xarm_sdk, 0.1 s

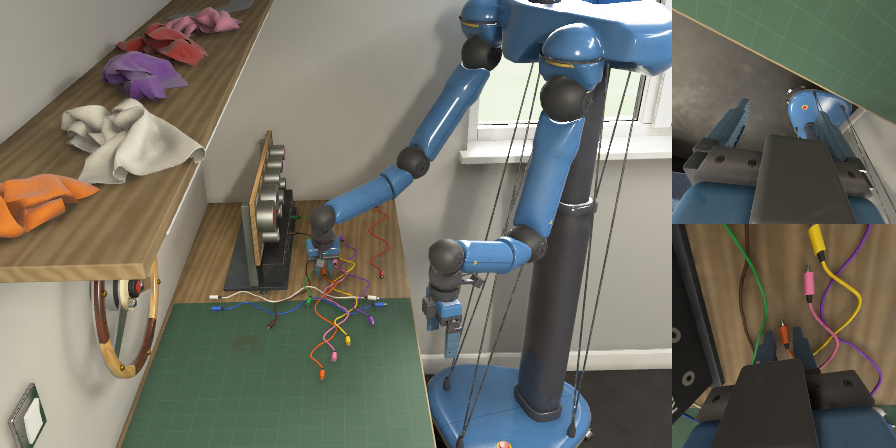R 587 -154 867, -4 -27 -96, -99 16 0, 27. L 439 386 982, 0 0 -100, 0 -100 0, 94. Base. Camera 969 1510 1958, -22 -85 -48, -96 26 -3
right.set_servo_cartesian([587.3, -153.5, 866.7, 180.0, -16.2, -99.1])
right.set_gripper_position(240)
left.set_servo_cartesian([439.1, 386.4, 981.6, 180.0, 0.0, 0.0])
left.set_gripper_position(850)
base.move(0.0, 0.0, 0.0)

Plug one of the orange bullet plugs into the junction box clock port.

right.set_servo_cartesian([587.3, -153.5, 866.4, 180.0, -16.1, -99.1])
right.set_gripper_position(0)
left.set_servo_cartesian([439.0, 386.4, 981.7, 180.0, 0.0, 0.0])
base.move(-0.1, 0.1, 0.0)
